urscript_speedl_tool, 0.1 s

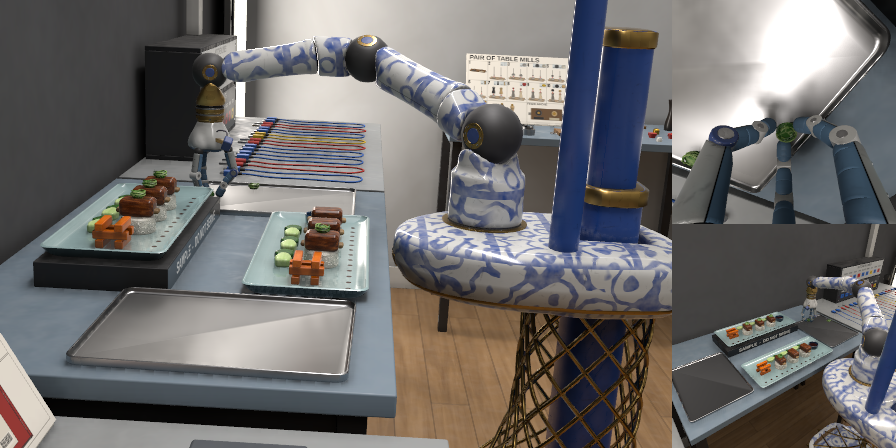R -248 431 1865, 1 100 0, -100 1 -1, 23, tips 0 -19 147, 18 10 147, -17 10 147. Base. Camera 450, 1 26 97, 100 -5 0

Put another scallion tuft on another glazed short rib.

speedl(in_tool([0.017, -0.019, -0.111, 0.00, 0.00, 0.00]), a=5)
rq_move(244)
set_thumb([0.000, 0.038, -0.010])
set_index([-0.036, -0.024, -0.018])
set_middle([0.047, -0.022, -0.021])
set_base([0.000, 0.000, 0.00])
